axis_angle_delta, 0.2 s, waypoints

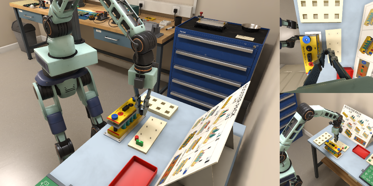R 579 87 959, 1 0 -100, 86 51 1, 14. Base. Camera 1076 -355 1488, -63 54 -56, 64 77 3

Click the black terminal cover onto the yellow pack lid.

position: -2.8 -0.3 3.0; rotation: -0.06 0.74 -0.67 0.8; gripper: 0.8
base: 0.0 -0.1 0.0
